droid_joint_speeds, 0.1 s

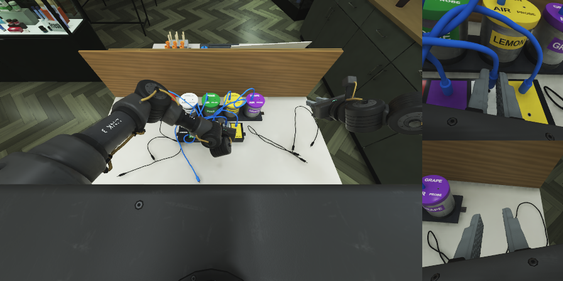R joints 84 81 -102 132 -29 -46 -85, 517 -419 268, 80 0 -60, 19 -95 25, 28. L joints 71 -8 -127 89 -24 -81 -33, 535 -79 84, 88 -19 -44, -22 -98 0, 12. Torso joints 831. Base. Head 0 63. Camera 114 0 707, 46 0 -89, 0 -100 0

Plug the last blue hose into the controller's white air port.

[0.00, 0.00, 0.00, 0.00, 0.00, 0.00, 0.00, 0.75, -0.02, -0.03, -0.09, -0.03, 0.05, 0.01, 0.04, 1.00, 0.000, 0.000, 0.000, 0.00, 0.00, 0.00]
